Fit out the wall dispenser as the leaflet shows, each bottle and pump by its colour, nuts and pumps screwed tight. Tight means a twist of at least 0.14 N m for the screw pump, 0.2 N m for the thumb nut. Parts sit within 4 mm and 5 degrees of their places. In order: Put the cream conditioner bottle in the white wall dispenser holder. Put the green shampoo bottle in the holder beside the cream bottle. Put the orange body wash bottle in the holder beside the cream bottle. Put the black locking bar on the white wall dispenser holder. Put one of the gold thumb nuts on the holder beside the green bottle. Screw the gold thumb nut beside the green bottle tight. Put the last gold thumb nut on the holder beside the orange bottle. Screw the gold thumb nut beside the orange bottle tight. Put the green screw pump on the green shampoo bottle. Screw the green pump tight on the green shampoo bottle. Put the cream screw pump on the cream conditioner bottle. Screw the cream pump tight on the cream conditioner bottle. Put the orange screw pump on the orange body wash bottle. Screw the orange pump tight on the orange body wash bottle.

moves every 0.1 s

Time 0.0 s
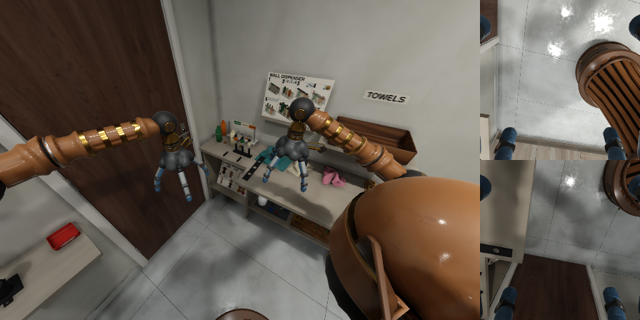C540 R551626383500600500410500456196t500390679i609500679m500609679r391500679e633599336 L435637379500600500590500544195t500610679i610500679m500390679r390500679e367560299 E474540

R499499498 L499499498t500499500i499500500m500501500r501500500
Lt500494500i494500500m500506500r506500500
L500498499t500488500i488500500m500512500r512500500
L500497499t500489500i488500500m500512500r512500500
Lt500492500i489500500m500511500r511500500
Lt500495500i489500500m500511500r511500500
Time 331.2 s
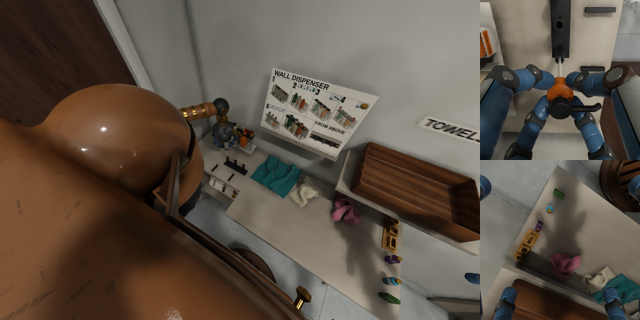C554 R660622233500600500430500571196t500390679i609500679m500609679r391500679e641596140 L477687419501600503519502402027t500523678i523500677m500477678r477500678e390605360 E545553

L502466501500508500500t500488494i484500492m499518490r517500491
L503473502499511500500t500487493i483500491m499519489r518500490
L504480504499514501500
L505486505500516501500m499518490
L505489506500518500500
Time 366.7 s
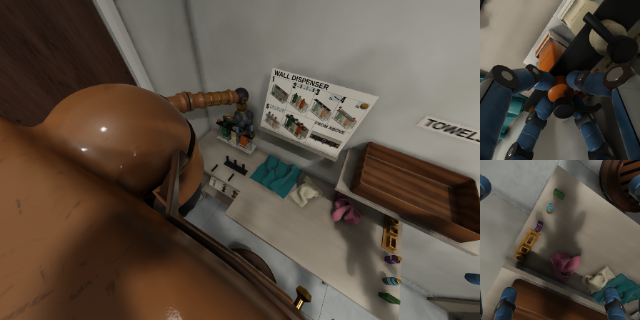C554 R659622233500600500430500571196t500390679i609500679m500609679r391500679e641596140 L507691452509599513432497573027t500525679i523500677m499478678r476501679e418596383 E545553

L500498500506547506500e503487505
L499499500505547506500
L500499499505547506500
L499499499506547506500e504488505
L499499499505541505500
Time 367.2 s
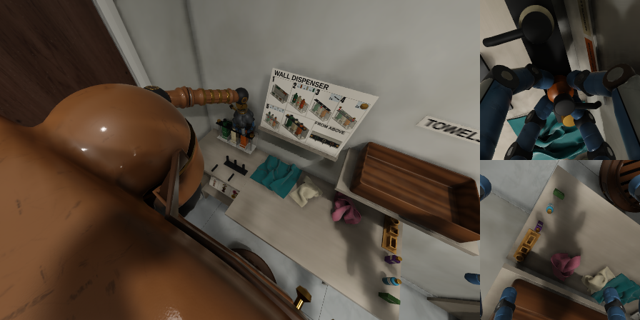C554 R659622233500600500430500571196t500390679i609500679m500609679r391500679e641596140 L507690452509599513516486598027t500525679i524500678m500478677r477500679e419589385 E545553

L499499499504531504500
L500499499503519502500i488501494m501511495
hold
L499499500501501500500t499491496i491501496m500508497r512498494
Lt499492496i492501496m500506498r510498494
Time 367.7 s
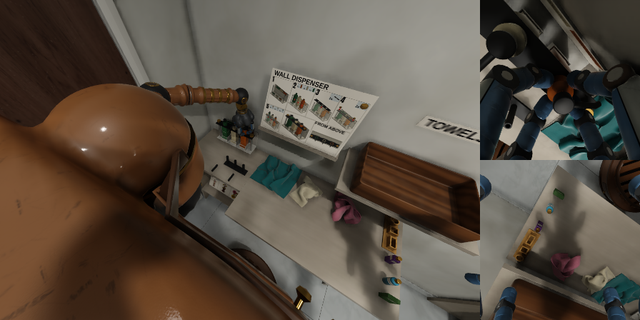C554 R659622233500600500430500571196t500390679i609500679m500609679r391500679e641596140 L507690452509599513546484587027t500525679i525501678m501478677r477500679e419587386 E545553

Lt499493496i493500496m500505498r509498495
L500498499501500499500t500497498i497500498m500503499r504499498
L499496499503500498500t500501500i499500500m500501500r500500501
L499487499504500498500t500501500i501500500m500499500r499500500
L499476498503500498500t500501500i501500500r498500500
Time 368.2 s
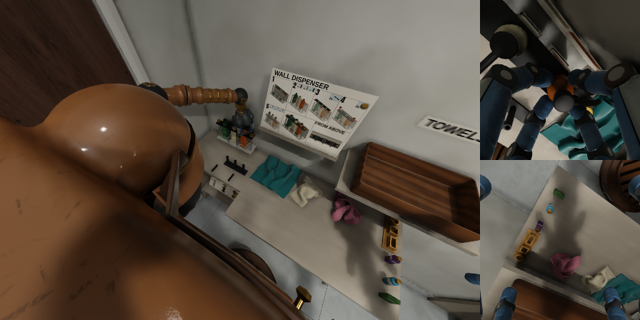C554 R659622233500600500430500571196t500390679i609500679m500609679r391500679e641596140 L507688452511598516546481587030t500527679i526501679m501477678r476500679e417587384 E545553

L500471498t500502500i502500500m500497500r497500500e493483499
L499472499t500503500i503500500m500495500r494500500e497483501
L500481499499492498500m499495501e501491502
L500492499498481497500m499496501
L500499499496469494500i501499500
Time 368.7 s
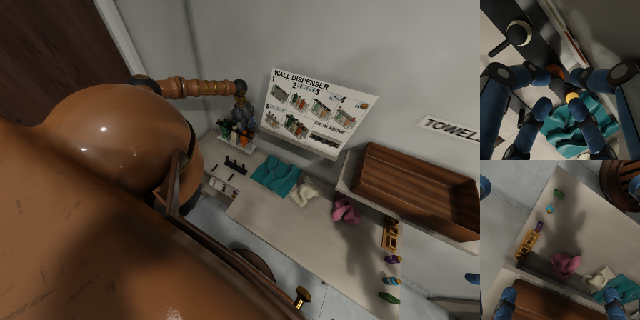C554 R659622233500600500430500571196t500390679i609500679m500609679r391500679e641596140 L507677452512598518533479592038t500530679i529501679m500472678r471500679e414580384 E545553

L499500499495459492500
L499500499494455492500m500499500e502512499
L500499499494454492500
L500499499494453492500
L499499499495453492500e501513498
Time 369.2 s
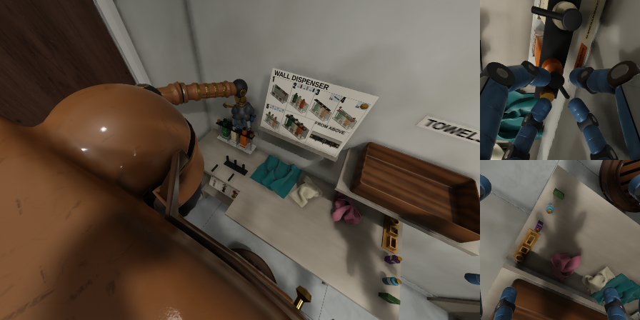C554 R659622233500600500430500571196t500390679i609500679m500609679r391500679e641596140 L507677452512598517450491586039t500530679i529500679m500471679r470500679e413588382 E545553

L499500499495453492500
L499499499494453491500e502513498
L499500498494453491500
L499499500495454492500
L500500499494454492500e504517497
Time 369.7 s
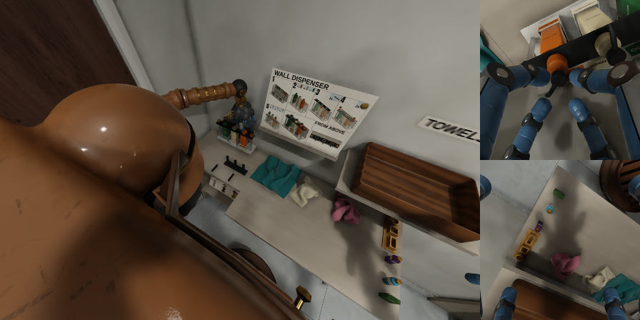C554 R659622233500600500430500571196t500390679i609500679m500609679r391500679e641596140 L506677452512598518401510513039t500530679i529500679m500471679r470500679e413596380 E545553

L500499499494453491500
L500499499495453491500e504516497
L500499499495458493500
L500499499496467494500
L500503498498479496500
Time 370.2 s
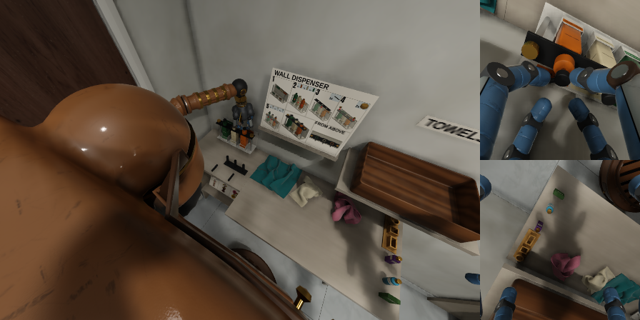C554 R659622233500600500430500571196t500390679i609500679m500609679r391500679e641595140 L507677452512598518425521437039t500530679i529500679m500471679r470500679e414605378 E545553

L499508499499491499500
L500516499
L500523499e506509499
L499524499e504509498
L499519499e504508498
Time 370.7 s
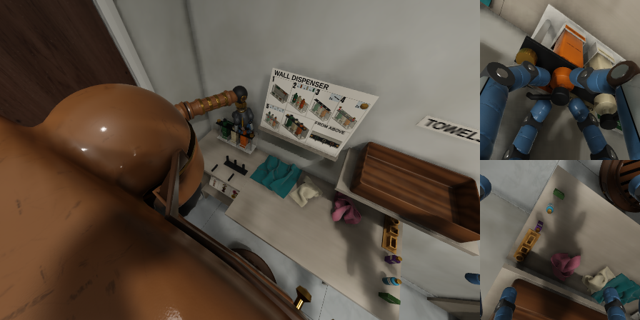C554 R659622233500600500430500571196t500390679i609500679m500609679r391500679e641596140 L507687452511598517431520431039t500530679i529500679m500471679r470500679e416610377 E545553

L499511499
hold
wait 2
L500499499
hold
hold
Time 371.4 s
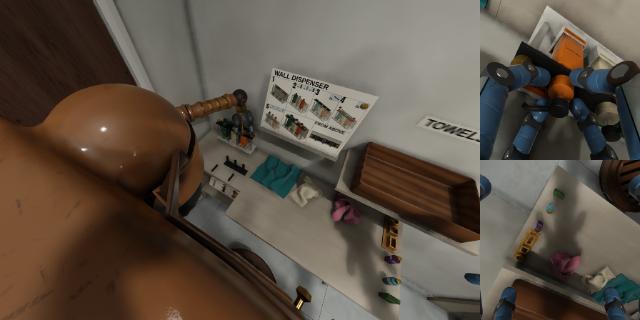C554 R659622233500600500430500571196t500390679i609500679m500609679r391500679e641596140 L507690452511598518431521431039t500530679i529500679m500471679r470500679e416611376 E545553

hold
L500499500499499500500t500495500i496500500m500504500r505500500
L500500500498497500500
L499500500497496501500t500495500i495500500m500504500r505500500
L499500500497498502500t500495500i495500500m500505500r505500500
L500499500500508502500t500499500i495500500r501500500
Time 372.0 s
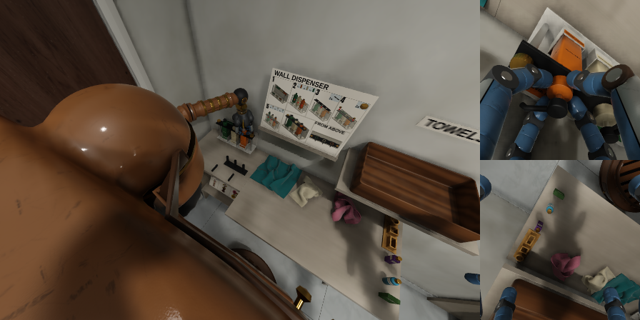C554 R659622233500600500430500571196t500390679i609500679m500609679r391500679e641596140 L507690453509599514433517428030t500524679i525500679m500474679r475500679e419611378 E545553

L500499499502520503500t500497498i497500498m500503498r504500498
L499500499503532504500t500492495i490501494m500511494r512500494e500487506
L499500500504541506500t500486492i483501490m501517490r519499489
L499499499504545507500t500485492i481501489m501520489r521499488
L499499499504546506500t500486493i482500491m501519490e501485506
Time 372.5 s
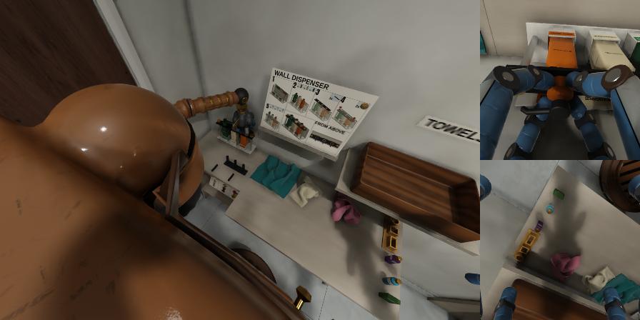C554 R659622233500600500430500571196t500390679i609500679m500609679r391500679e641595140 L507690453509599514402512483027t500523678i523500677m500477678r476500678e418604380 E545553

L499498500505546506500
L499498499505545507500
L499498499505545507500m501518491e503485506
L499499499505546506500
L499499500505546506500e503485506
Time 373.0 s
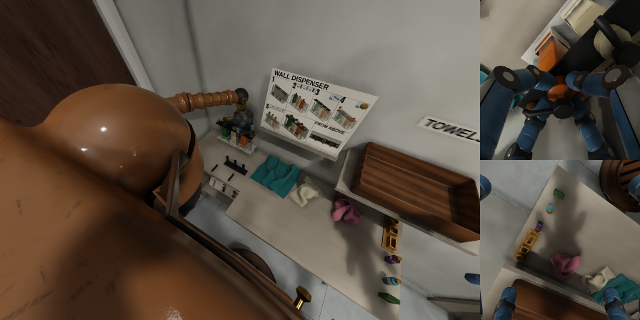C554 R659623233500600500430500571196t500390679i609500679m500609679r391500679e641596140 L507690453510599514424499565026t500524679i522500677m499477677r476501678e418597383 E545553

L499499500505544507500t500485492m501516493
L499498500505535505500
L500498499504527504500
L499498500503523503500i484501492
L499498500503522503500e503493503
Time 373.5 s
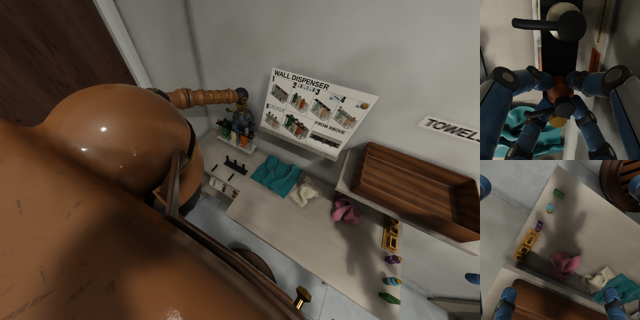C554 R659622233500600500430500571196t500390679i609500679m500609679r391500679e641595140 L507690453510599513478489597027t500524679i522499677m498477677r476502678e418592384 E545553

L499499499503521503500t500484491i483503491m504516492r521496489
L500499499503519502500
L500499499503516502500i483506491
L500499499502513502500m506516492r521494488
L499499499501508501500
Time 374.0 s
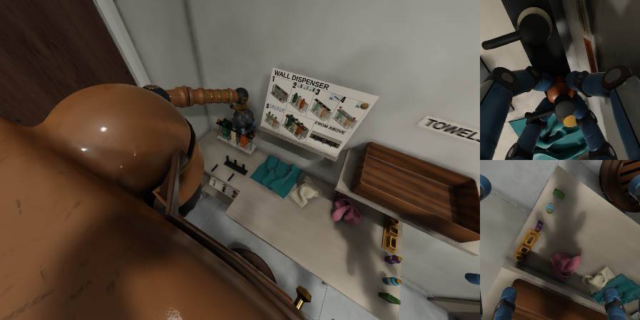C554 R659622233500600500430500571196t500390679i609500679m500609679r391500679e641595140 L507690453509599513511486598026t500523679i522498678m497477677r476503678e419589385 E545553

hold
Li483507491m507515492r521493488
hold
Lt499484491i483508491m508515493r521492488
hold
Lt499484491i483509491m509515493r521491488
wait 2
L499499499501495499500t499484491i483510491m509515493r521491488
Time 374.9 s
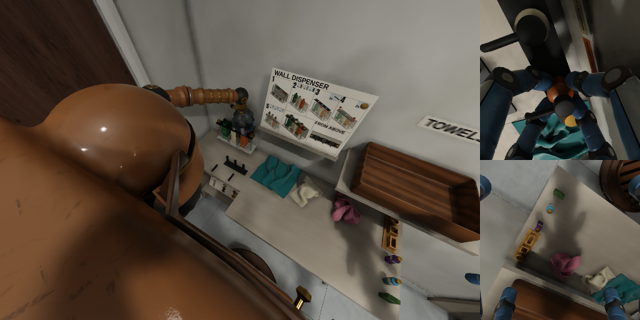C554 R659622233500600500430500571196t500390679i609500679m500609679r391500679e641595140 L507690453509599513511486598026t500523679i523498678m498477677r476502678e419589385 E545553

L499499499500488498500e502500501
L499499500499488498500
L499499500499490499500
L499499499500492499500
L499499499500494499500t499484491i481507490m504515493r519495489
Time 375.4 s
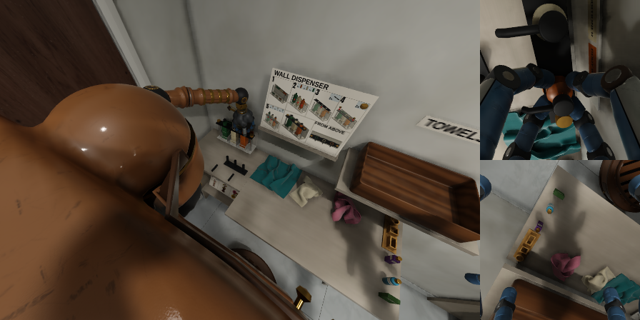C554 R659622233500600500430500571196t500390679i609500679m500609679r391500679e641596140 L506690453509599513490488599026t500523679i524502678m502477677r478499678e418590385 E545553

L499499499501497499500
L499499499501499500500
hold
Lt499484491i481505489m501515493r518497490
Lt499488494i485504493m501511496r514498493
Lt500496498i495501498m500504499r505499498
Lt500501500i501500500m500499500r499500500
Lt500501500
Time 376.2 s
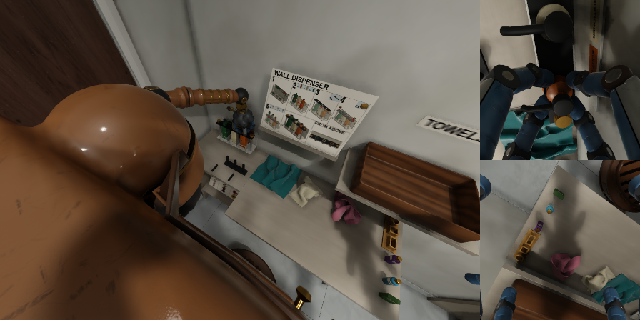C554 R659622233500600500430500571196t500390679i609500679m500609679r391500679e641596140 L506690453509599514488488598029t500525679i525501679m502476678r477499678e418590385 E545553

Lt500501499i501501499m500498499r498499499
Lt500502499i502501499m500498499r498499499
Lt500503500i503501500m501496500r496499500
Lt500503500i503500500r497500500
Lm500500501
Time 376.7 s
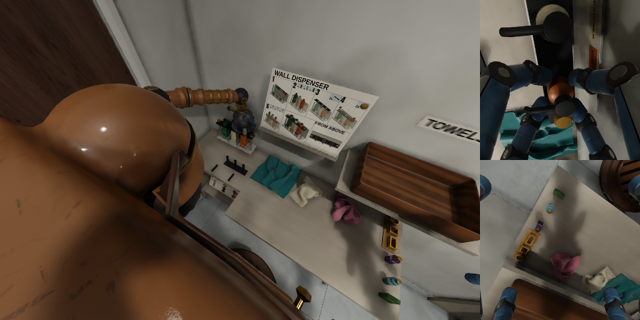C554 R659622233500600500430500571196t500390679i609500679m500609679r391500679e641596140 L506690453509599514488487598037t500529679i529502678m503472677r472498678e418590384 E545553

Lm500502500
L500500499m499502500
Li500499500m498499500r499501500
Lt500501500m498498501r499501501
Li500498500m498497501r498501501
Lm499498501
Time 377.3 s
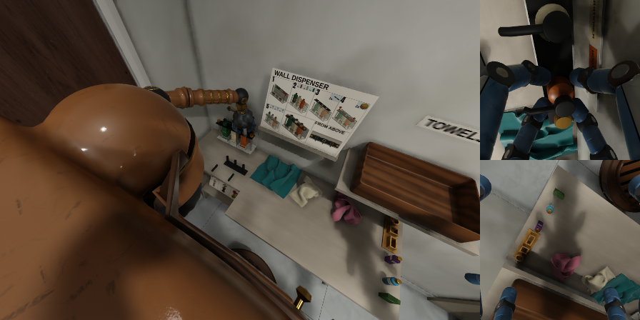C554 R659622233500600500430500571196t500390679i609500679m500609679r391500679e641596140 L507690453509599514488487598039t500530679i530500678m501471678r471499678e418591384 E545553

L499498499t500503500i503499500m499496500r496501500
L499495499t500505500i505500500m500494500r495501500
L499492499
L499487499
L498481498
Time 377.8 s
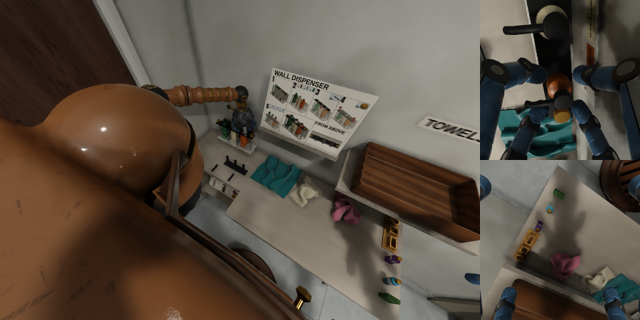C554 R659622233500600500430500571196t500390679i609500679m500609679r391500679e641596140 L506686453509599514488487598050t500535679i534500678m500465678r466500678e417589384 E545553

L495476497499498500500
L489473495499496499500e490484498
L482471493498494499500
L476470491498492500500
L470473487497489500500
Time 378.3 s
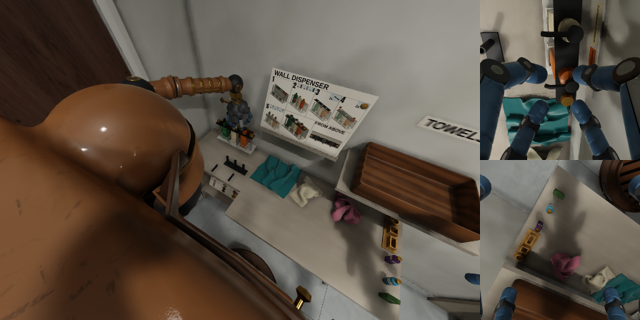C554 R659622233500600500430500571196t500390679i609500679m500609679r391500679e641596140 L497671449508599513477489597050t500535679i534500678m500465678r466500679e409581381 E545553

L464474486497487499500
L461475485496486499500e471485482
L459476484496485500500e473482482
L461478485496486500500
L464480486497487500500
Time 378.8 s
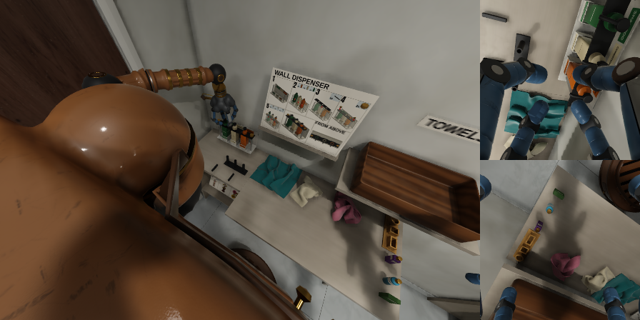C554 R659622233500600500430500571196t500390679i609500679m500609679r391500679e641595140 L476658442507599510452495587050t500535679i535500679m500465678r466500679e393572371 E545553

L470483488497489500500
L476486490497491500500
L483490493498494501500
L489494496499496501500e497494497
L495497498e501495501
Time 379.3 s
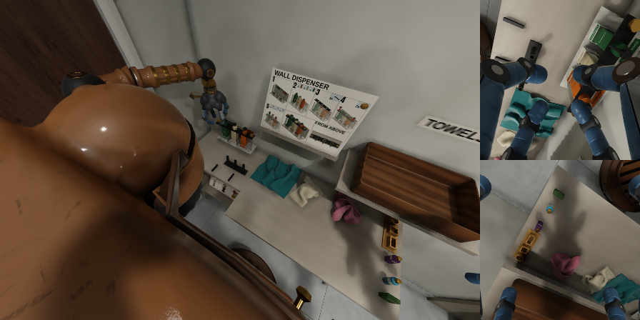C554 R660622233500600500430500571196t500390679i609500679m500609679r391500679e641596140 L466653438505600508441497580050t500535679i535500679m500465678r466500679e385569364 E545553

L499498498
hold
hold
hold
hold
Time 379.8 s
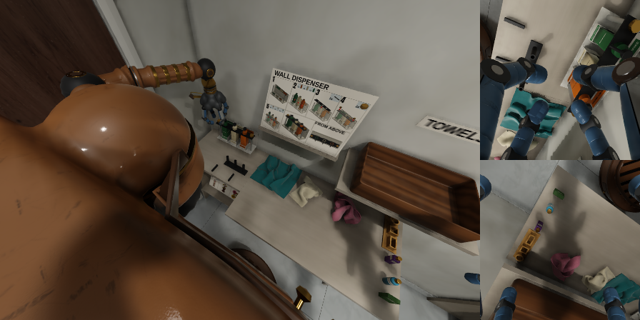C554 R660622233500600500430500571196t500390679i609500679m500609679r391500679e641596140 L466653438505600507441497580050t500535679i535500679m500465678r466500679e385568364 E545553

hold
hold
hold
hold
hold
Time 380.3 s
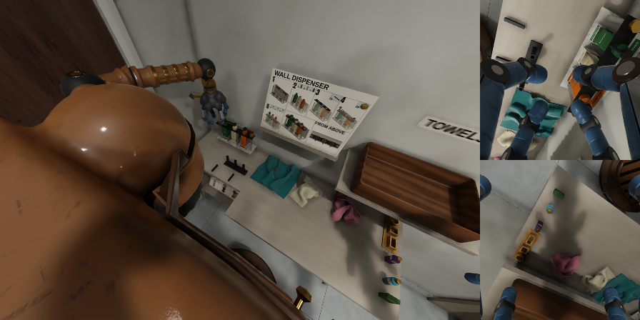C554 R660622233500600500430500571196t500390679i609500679m500609679r391500679e641596140 L466653438505600507441497580050t500535679i535500679m500465678r466500679e385568364 E545553

done
